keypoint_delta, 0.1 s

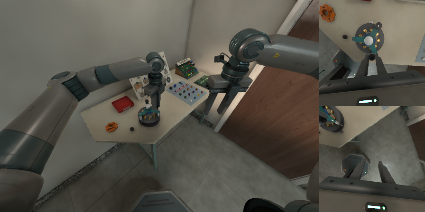R 236 344 317, 0 100 0, 100 0 6, 50. L -19 442 444, 0 100 0, 56 0 83, 24. Base. Camera 1352, 0 70 71, 100 0 0

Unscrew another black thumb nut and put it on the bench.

R499500500501500500501500500 L465502468494500469505500527 B500500500
